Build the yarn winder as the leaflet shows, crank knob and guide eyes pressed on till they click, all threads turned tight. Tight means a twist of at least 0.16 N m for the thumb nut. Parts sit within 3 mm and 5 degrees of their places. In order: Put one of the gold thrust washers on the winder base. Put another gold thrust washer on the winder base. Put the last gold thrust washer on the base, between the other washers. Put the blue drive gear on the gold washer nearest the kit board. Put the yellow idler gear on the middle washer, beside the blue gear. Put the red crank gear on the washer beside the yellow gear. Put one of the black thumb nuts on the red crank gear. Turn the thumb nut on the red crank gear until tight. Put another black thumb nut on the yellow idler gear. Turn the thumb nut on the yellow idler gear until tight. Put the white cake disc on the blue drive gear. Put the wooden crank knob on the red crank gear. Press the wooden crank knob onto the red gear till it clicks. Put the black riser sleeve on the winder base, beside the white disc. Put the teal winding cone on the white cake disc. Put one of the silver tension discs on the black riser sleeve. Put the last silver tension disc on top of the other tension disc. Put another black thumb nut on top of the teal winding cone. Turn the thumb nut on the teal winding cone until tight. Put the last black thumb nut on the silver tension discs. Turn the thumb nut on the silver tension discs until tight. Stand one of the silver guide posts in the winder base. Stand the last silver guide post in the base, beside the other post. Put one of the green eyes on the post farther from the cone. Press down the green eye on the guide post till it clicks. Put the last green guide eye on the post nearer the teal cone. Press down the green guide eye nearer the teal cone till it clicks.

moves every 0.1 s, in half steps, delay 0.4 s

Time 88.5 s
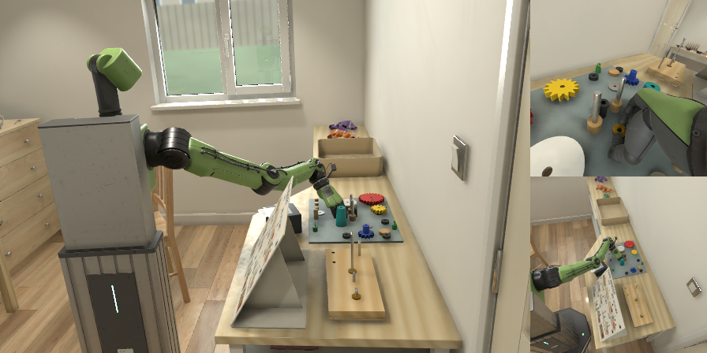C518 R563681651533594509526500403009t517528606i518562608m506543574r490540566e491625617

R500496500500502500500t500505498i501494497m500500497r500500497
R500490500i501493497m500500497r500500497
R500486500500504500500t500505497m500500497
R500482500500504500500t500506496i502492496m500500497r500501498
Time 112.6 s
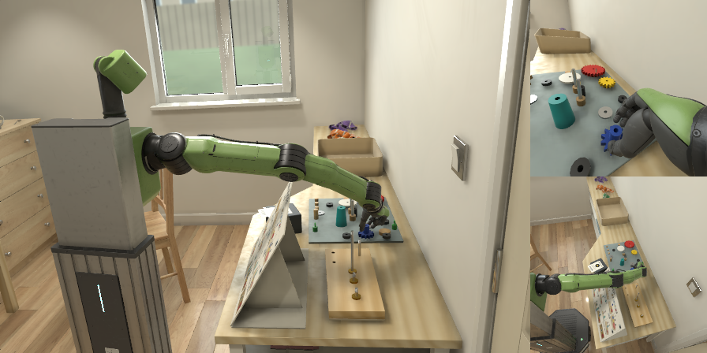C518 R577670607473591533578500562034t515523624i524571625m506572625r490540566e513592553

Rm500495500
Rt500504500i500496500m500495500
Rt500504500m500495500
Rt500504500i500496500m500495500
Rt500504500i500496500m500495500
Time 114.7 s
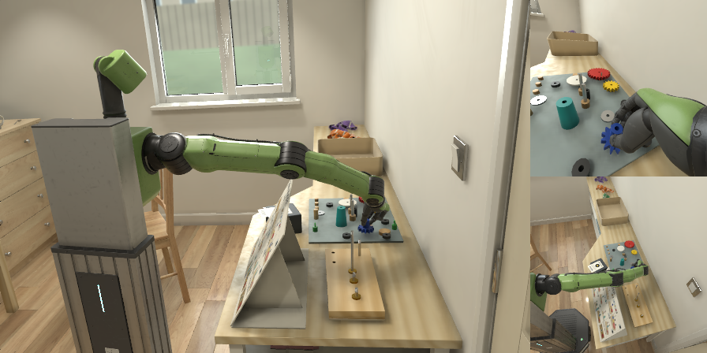C518 R577666607471591531573500568014t515533624i524563625m507562626r490541558e514591555

R505450506500486500500
R502442504500482500500
R497446501500480500500
R495454497500482500500
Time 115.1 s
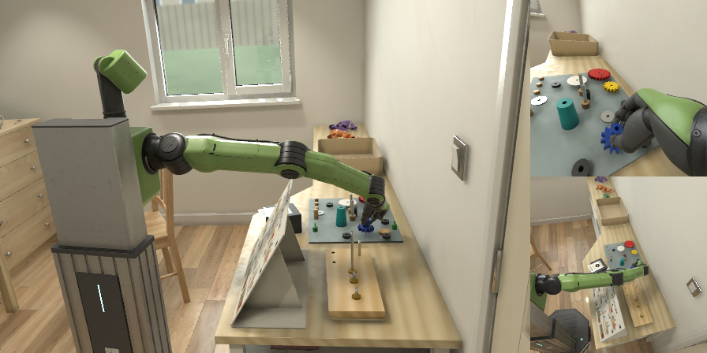C518 R578664607470591531572500569014t515533624i524563625m507562626r490542556e514591555

R495468497500486500500
R497484498
hold
hold
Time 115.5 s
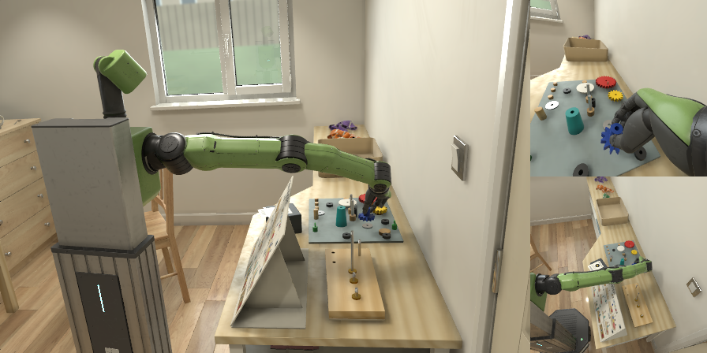C518 R578653607467591526562500579014t515533624i524563625m507562626r490542556e514587559

hold
B500500493
B500500480
B500500463
R501500496 B500500449
R501500494 B500500438
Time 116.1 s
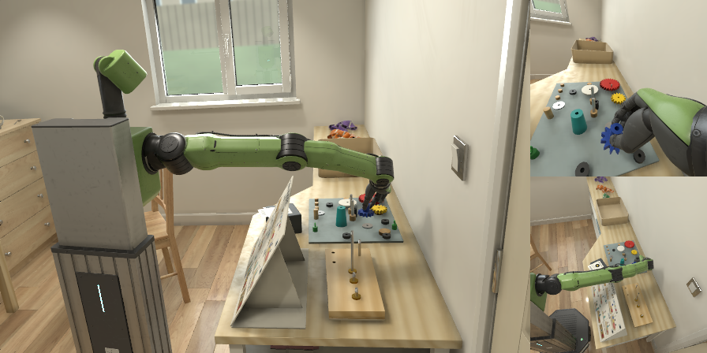C518 R577651607466591525560500580014t515533624i524563625m507562626r490542556e514586559

B500500430
R499498497 B500500424
B500500421
B500500422
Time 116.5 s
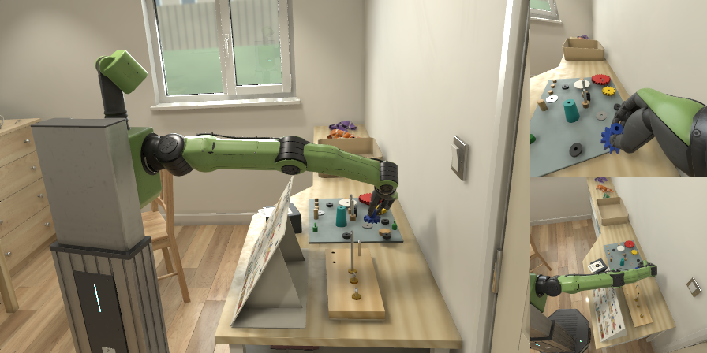C518 R581651590468591528566500575014t515533624i524563625m507562626r490542556e514586548

B500500426
B500500434
B500500443
B500500456
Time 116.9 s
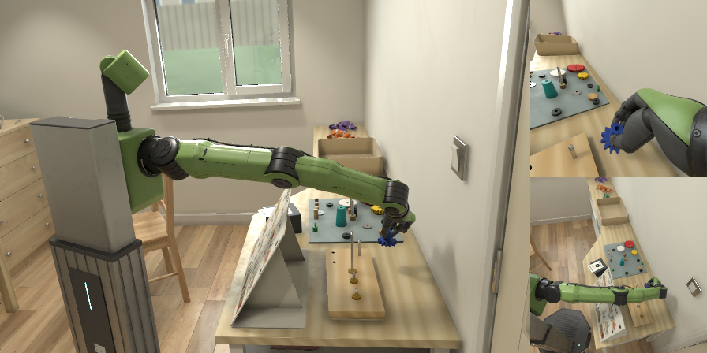C518 R582651548475591534581500559014t515533624i524563625m507562626r490542556e508586521

R502500504 B500500469
B500500484
R502500506
hold
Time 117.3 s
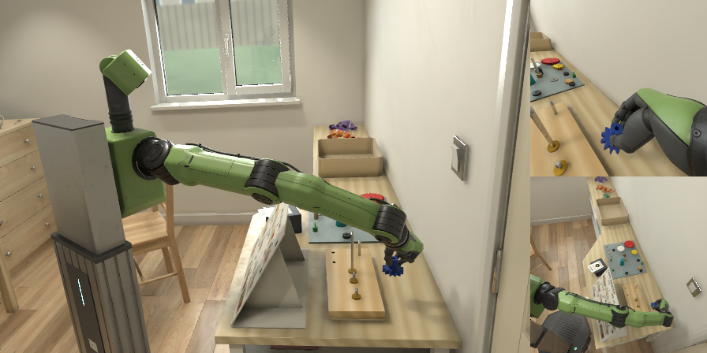C518 R576651510482591538591500543014t515533624i524563625m507561626r490542556e498587498

hold
R500498500
hold
hold
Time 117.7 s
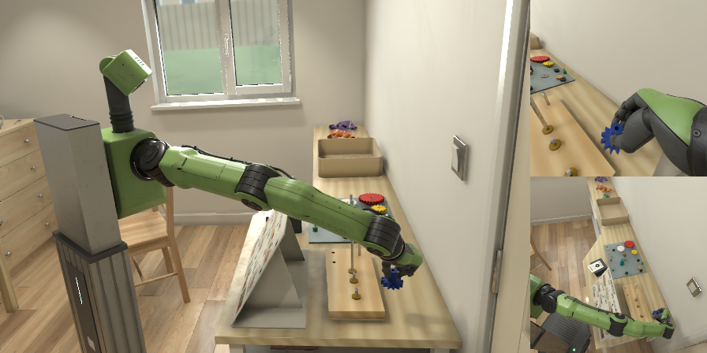C518 R572651499484591539593500537014t515533624i524563625m507561626r490542556e494586491

R495482518500488500500
R488462533502474500500
R485450547504466500500
R481452551504464500500
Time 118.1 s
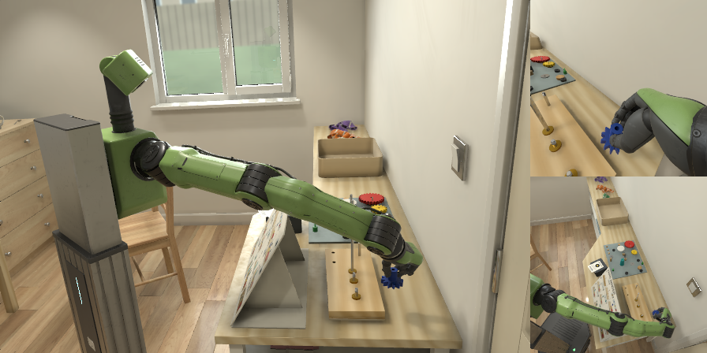C518 R573651499484591539593500537014t515533624i524563625m507561626r490542556e494586492

R481454555502464500500
R479458555502462498500
R479460557502462498500
R477462557502464498500
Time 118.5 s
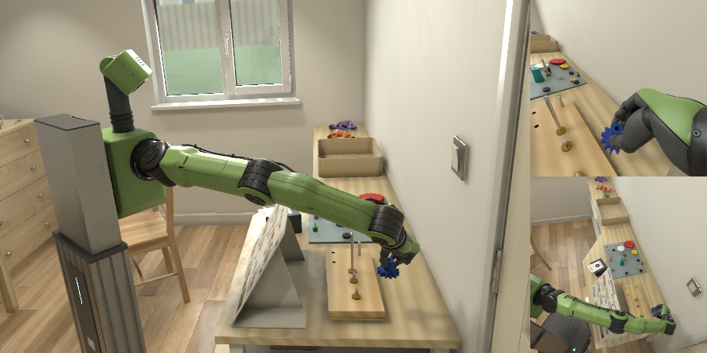C518 R570644506478590537585499553014t515533624i524563625m507561626r490542556e496582495

R477466557502464498500
R475470557502464498500
R475474555500462498500
R473478555500462498500
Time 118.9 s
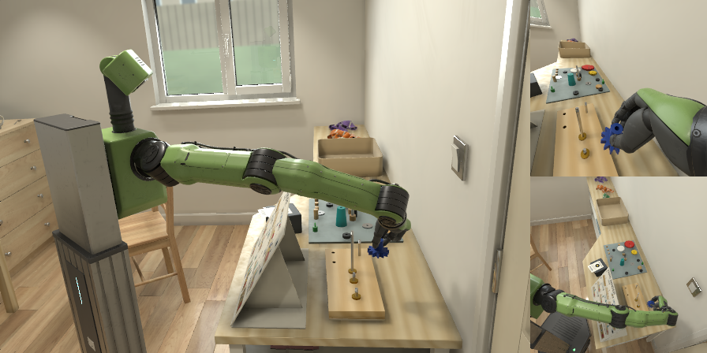C518 R566635517469590531568498573014t515533624i524563625m507561626r490542556e499577499

R473484555500464498500
R473490553498464498500
R475502545498468496500
R478512535500476496500
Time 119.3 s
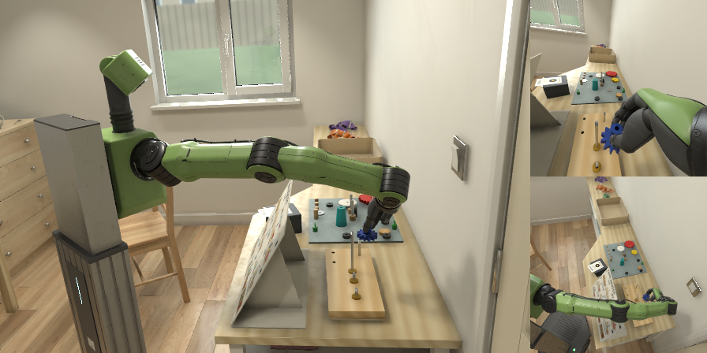C518 R562630527464590524550497587014t515533624i524563625m507561626r490542556e500573503

R487512519500486498500
R494504508
hold
hold
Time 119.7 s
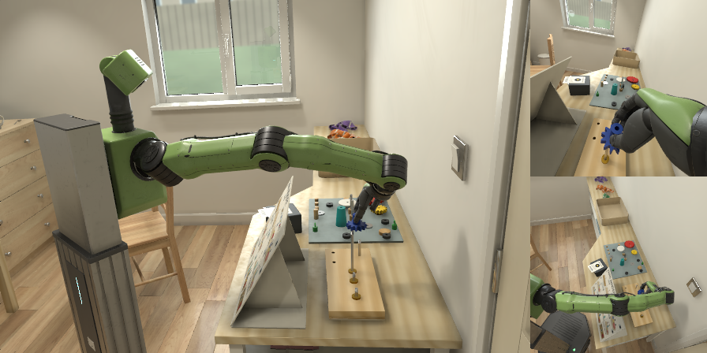C518 R556629538462592513524497597014t515533624i524563625m507561626r490542556e502568509

R500500500i499493498m499491496r500501500
R500504500
R500508500
R500510500500502500500
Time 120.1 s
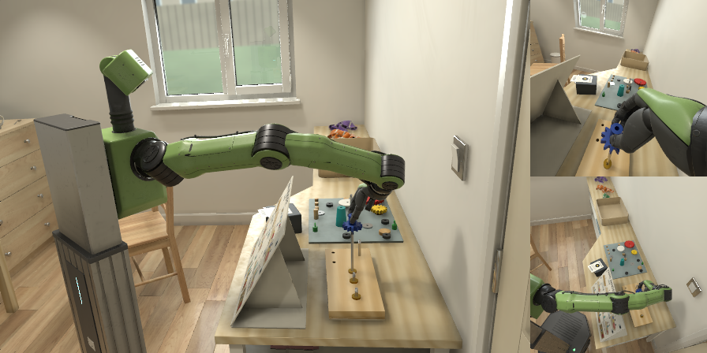C518 R555630539462592511520497598014t515533624i524563625m507561626r490542556e502568509

R500510500
R500508500500502500500
R500508500500502500500
R500508500500504500500
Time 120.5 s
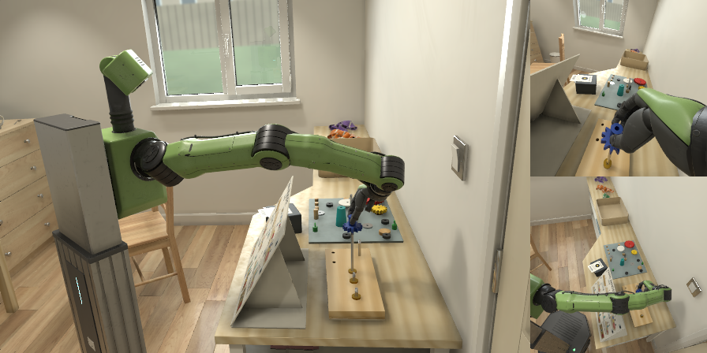C518 R555631539462592511521497598014t515533624i524562625m506561626r490543556e502569509

R500510500
R500510500
R500512500500502500500
R500512500500504500500
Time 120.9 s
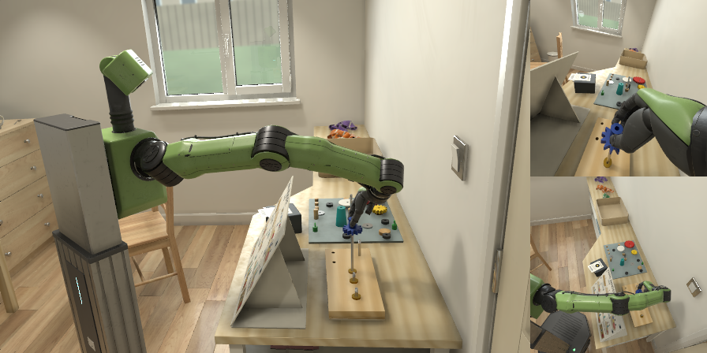C518 R555633539462592512522497597014t515533624i524562625m506561626r490543556e502569508

R500512500500504500500
R500512500500504500500
R500512500
R500512500500504500500
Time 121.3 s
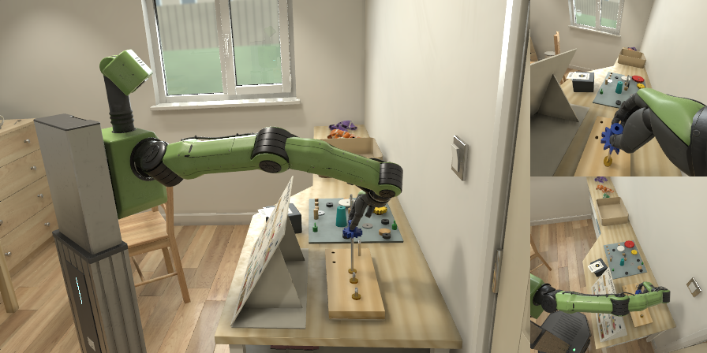C518 R555635539463592512524497597014t515533624i524562625m506561626r490543556e502570508

R500512500
R500510500500504500500
R500512500
R500512500500504500500
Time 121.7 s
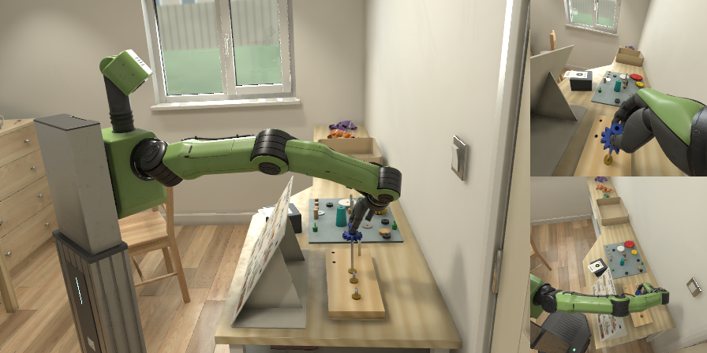C518 R555638539463592513527497596014t515533624i524562625m506561626r490543556e502571507

R500512500500504500500
R500510500502504500500
R500510500500504500500
R500512500500504500500
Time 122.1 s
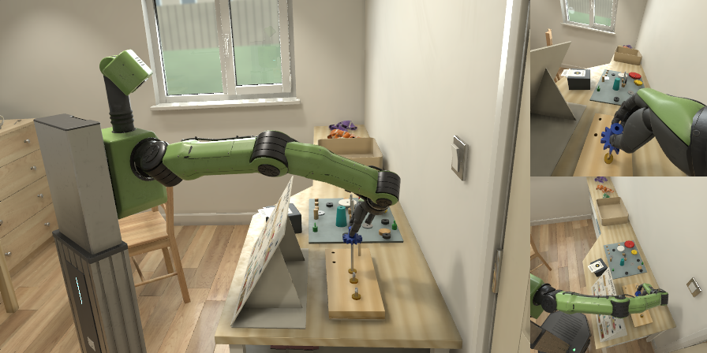C518 R555640539463592514530497595014t515533624i524562625m506561626r490543556e502572506

R500512500500504500500
R500512500500504500500
R500512500500504500500t501512496
R500512500500504500500
